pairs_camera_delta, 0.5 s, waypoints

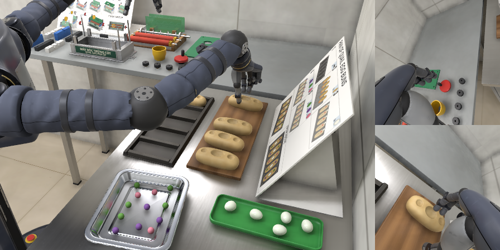R 172 -97 1077, 11 85 52, 44 -51 74, 59, tips 15 10 125, 24 84 125, 7 84 125, -10 40 66, -21 39 59. L -157 -399 1214, 1 83 56, -95 17 -24, 96, tips 15 12 123, 21 -106 124, 4 -106 125, -13 -107 122, -28 -104 102. Camera 605, -1 -83 -56

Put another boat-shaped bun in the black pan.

R: position x=+15 y=-20 z=+29 rotation rx=-3.5 ry=+6.5 rz=-3.5 grip=+1 thumb thumb_x=+0 thumb_y=+0 thumb_z=+0 index index_x=+0 index_y=+0 index_z=+0 middle middle_x=+0 middle_y=+0 middle_z=+0 ring ring_x=+0 ring_y=+0 ring_z=+0 little little_x=+0 little_y=+0 little_z=+0 | L: position x=+0 y=+0 z=+0
